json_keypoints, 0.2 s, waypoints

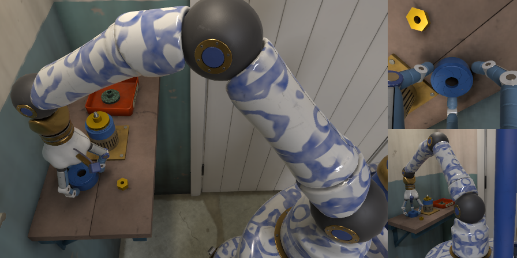R 482 -305 23, -1 0 -100, 100 5 -1, 67, tips 0 -41 146, 36 21 146, -37 21 146. Base. Camera 363 114 632, -21 -59 -78, -94 33 1
{"arm": {"points": [483.0, -304.7, 142.9, 438.2, -306.9, 23.3, 525.5, -302.6, 22.5], "thumb": [0.0, -41.0, 146.3], "index": [36.4, 20.8, 146.3], "middle": [-36.6, 20.9, 146.4]}, "base": [0.0, 0.0, 0.000]}

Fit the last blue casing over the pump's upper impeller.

{"arm": {"points": [483.0, -304.6, 142.3, 442.7, -306.7, 22.7, 521.0, -302.8, 22.0], "thumb": [0.0, -36.4, 146.3], "index": [31.9, 18.5, 146.3], "middle": [-32.1, 18.6, 146.4]}, "base": [-0.1, 0.1, 0.000]}
